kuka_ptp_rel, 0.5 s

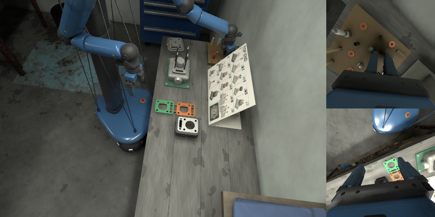R joints 3 -40 143 0 -98 -3, 218 -222 192, 10 0 -99, 0 100 0, 94. L joints 14 29 46 -9 -63 -146, 613 377 49, 18 18 -97, 71 -71 0, 21. Torso joints 835. Base. Camera 515 -788 1046, -12 50 -86, 93 37 8

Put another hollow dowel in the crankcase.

R: PTP_REL {A1 -0.07, A2 0.07, A3 -0.03, A4 -0.01, A5 -0.06, A6 0.07}
L: PTP_REL {A1 0.16, A2 0.05, A3 -0.76, A4 0.26, A5 0.94, A6 0.41}
L: GRIP(0.0)
